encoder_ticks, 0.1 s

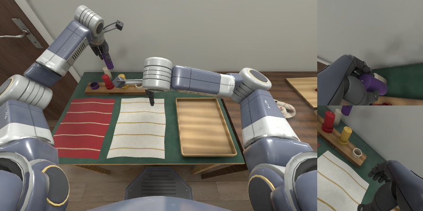R joints 10 82 -75 107 49 -103 80, 435 31 161, 0 0 -100, 99 10 0, 66, tips 15 6 125, 22 88 126, 4 87 125, -12 88 122, -27 90 109. L joints 32 85 -67 65 44 -86 53, 673 272 184, 0 0 -100, -88 -47 0, 28, tips 15 -24 124, 21 -67 126, 4 -68 126, -12 -62 122, -28 -88 110. Torso joints 466. Base. Head 0 55. Camera 106 1 556, 57 0 -82, 0 -100 0
2160,2985,1198,3268,2601,874,2956,66,15,6,125,22,88,126,4,87,125,-12,88,122,-27,90,109,2413,3016,1287,2782,2551,1064,2653,28,15,-24,124,21,-67,126,4,-68,126,-12,-62,122,-28,-88,110,466,0,0,2048,2048,2673

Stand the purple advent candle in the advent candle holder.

2160,2985,1198,3268,2601,873,2956,66,16,6,125,22,88,126,4,87,125,-12,88,122,-27,90,109,2510,3000,1301,2851,2572,1065,2604,14,17,-48,117,20,-52,121,4,-60,123,-12,-62,122,-28,-89,110,466,0,0,2048,2048,2673
